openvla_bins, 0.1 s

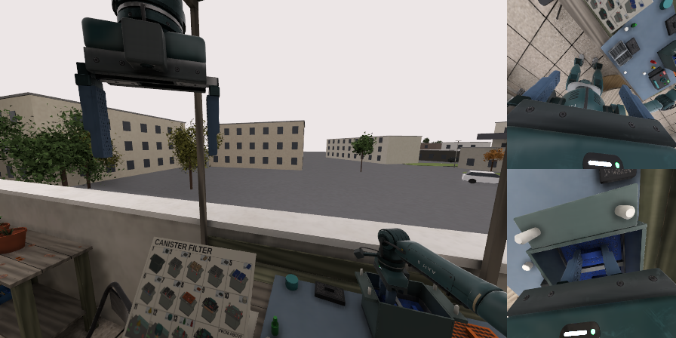R 428 421 546, 0 99 14, 30 -13 95, 35. L -113 -27 208, 0 99 14, 96 -4 29, 110. Base. Camera 608, 0 -99 -14

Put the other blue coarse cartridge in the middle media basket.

128 132 128 128 128 128 69 128 128 128 128 128 128 255 128 128 128
